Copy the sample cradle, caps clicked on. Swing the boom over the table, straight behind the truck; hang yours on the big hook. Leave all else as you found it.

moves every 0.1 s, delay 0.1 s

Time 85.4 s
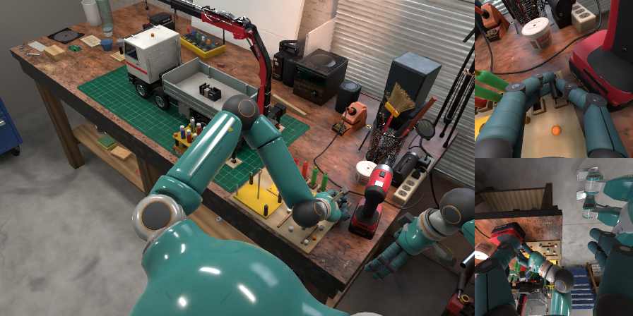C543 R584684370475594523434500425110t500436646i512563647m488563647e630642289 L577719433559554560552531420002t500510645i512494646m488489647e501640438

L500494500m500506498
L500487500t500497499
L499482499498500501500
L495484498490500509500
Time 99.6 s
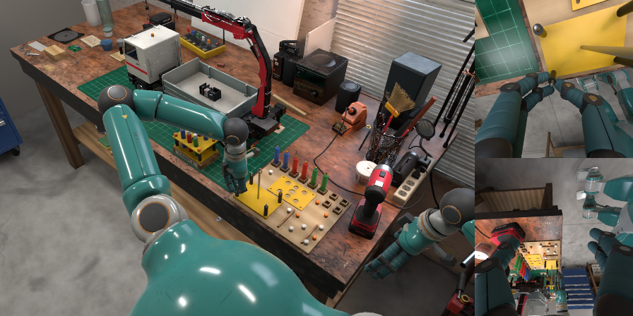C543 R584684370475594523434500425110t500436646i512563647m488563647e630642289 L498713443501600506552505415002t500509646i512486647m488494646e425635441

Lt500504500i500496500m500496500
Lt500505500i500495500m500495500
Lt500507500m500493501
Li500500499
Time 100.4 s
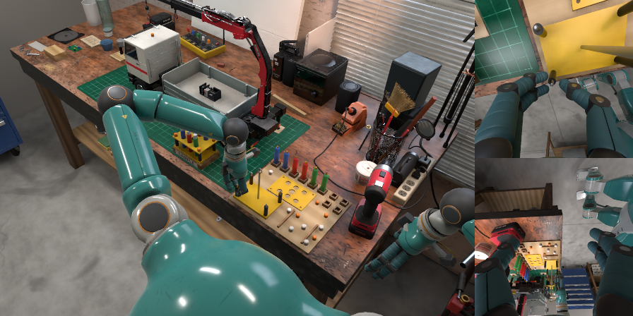C543 R584684370475594523434500425110t500436646i512563647m488563647e630642289 L497713443501600506552505415016t500517646i512484647m488485647e425635441

L501481501500499500500
L503469505499498500500
L506462511499496500500t500503500i500497500m500496500
L513464523499495500500t500512500i500488500m500488500
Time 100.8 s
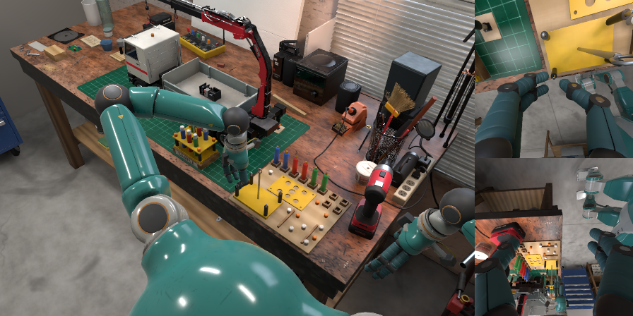C543 R584684370475594523434500425110t500436646i512563647m488563647e630642289 L499701445501600506555504417017t500518646i512484647m488484647e424633439

L520472534499495501500t500520500i500480500m500480500e523488505
L527484542499494501500t500525500i500475500m500475500e532489508
L532494542499494501500t500520500i500479500m500479500e538493510
L540499531500494500500t500512499
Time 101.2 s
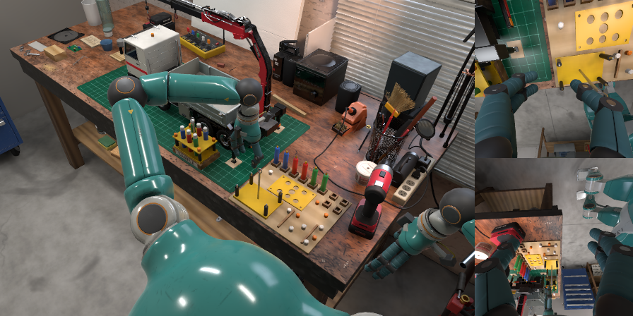C543 R584684370475594523434500425110t500436646i512563647m488563647e630642289 L509693461500600503562503421065t500542646i512460647m488460647e437629443

L547500517500494500500
L551501500500494500500
L550505486500494500500
L544515481500494500500e543500500
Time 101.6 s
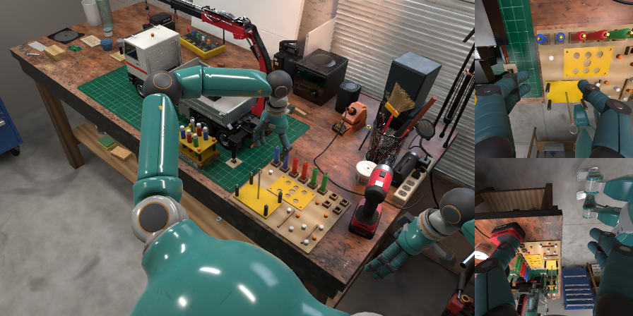C543 R584684370475594523434500425110t500436646i512563647m488563647e630642289 L530694463499600502569502427076t500547645i512454647m488454647e458628446

L537526482500494500500e537505500
L525533488500495500500e527510502
L514535494499496499500e516512503
L506530498
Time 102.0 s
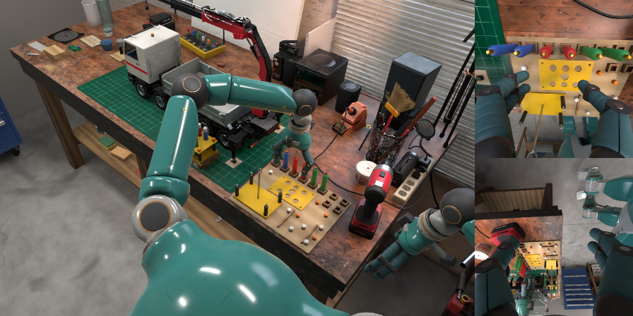C543 R584684370475594523434500425110t500436646i512563647m488563647e630642289 L542707457498600501574502433076t500547645i512454647m488454647e471631446

L501523499500499500500
L500514499
L500508500
hold
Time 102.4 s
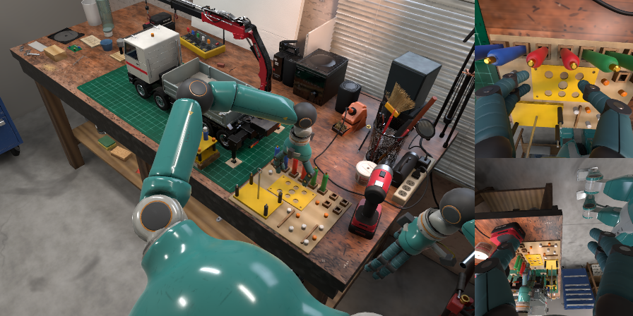C543 R584684370475594523434501425110t500436646i512563647m488563647e630642289 L542714457498600501575502433076t500547645i512454647m488454647e472634447

hold
hold
L499506500500500499500
L498512500501500498500
